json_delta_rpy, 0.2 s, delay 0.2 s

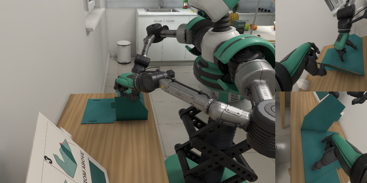R 423 -28 16, 2 0 -100, 60 80 1, 68, tips 15 -12 123, 16 97 126, 6 44 74, -10 40 66, -22 39 60. L 454 95 151, 27 -35 -90, -53 72 -44, 26, tips 16 -19 106, 16 -77 108, 6 -44 74, -10 -40 66, -21 -39 60. Base. Camera 454 824 555, -6 -88 -48, -100 6 1

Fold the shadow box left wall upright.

{"right": {"position": {"x": -0.1, "y": -0.3, "z": 0.6}, "grip": 0.72}, "left": {"position": {"x": -4.7, "y": -5.8, "z": 8.1}, "rotation": {"roll": 2.8, "pitch": 1.6, "yaw": -3.0}, "grip": 0.24, "thumb": {"thumb_x": 0.8, "thumb_y": -5.1, "thumb_z": -0.6}, "index": {"index_x": 1.0, "index_y": 2.4, "index_z": 0.0}}}
